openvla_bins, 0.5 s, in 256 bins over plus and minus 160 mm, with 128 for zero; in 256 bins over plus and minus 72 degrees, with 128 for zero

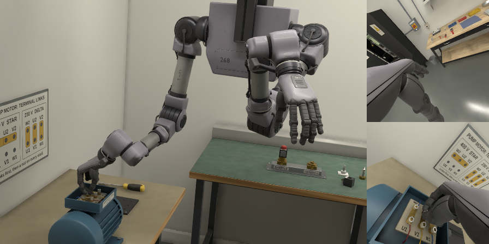R -335 243 1605, -7 96 25, -94 -15 31, 0, tips 15 39 124, 21 55 125, 5 54 125, -12 42 56, -28 40 51. L 249 23 1095, -7 96 25, -24 -26 94, 96, tips 15 12 123, 26 -105 124, 5 -106 125, -16 -106 122, -40 -102 103. Base. Camera 883, 7 -96 -26

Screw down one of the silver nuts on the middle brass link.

127 127 129 122 201 148 1 127 119 132 129 133 130 128 131 131 128 128 128 128 128 128 128 128 128 128 128 128 255 128 128 128 128 128 128 128 128 128 128 128 128 128 128 128 128 128 128
